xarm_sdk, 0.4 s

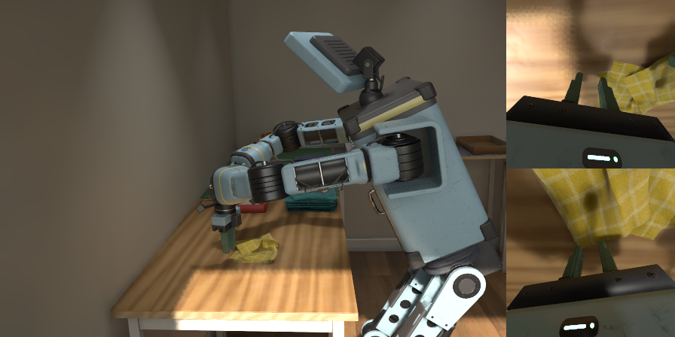R 568 -159 813, 1 0 -100, -20 98 -1, 30. L 549 16 840, -1 0 -100, -31 -95 1, 30. Base. Camera 263 1467 1430, 13 -97 -22, -99 -12 -6
right.set_servo_cartesian([567.8, -159.3, 812.9, -179.7, 0.3, -168.4])
right.set_gripper_position(229)
left.set_servo_cartesian([549.0, 16.3, 840.5, 179.6, 0.7, -18.0])
left.set_gripper_position(230)
base.move(0.0, 0.0, 0.0)

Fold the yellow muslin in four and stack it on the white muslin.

right.set_servo_cartesian([569.8, -155.0, 797.2, -179.8, 0.5, -159.3])
left.set_servo_cartesian([549.1, 16.4, 840.4, 179.6, 0.7, -18.1])
base.move(0.0, -0.2, 0.0)
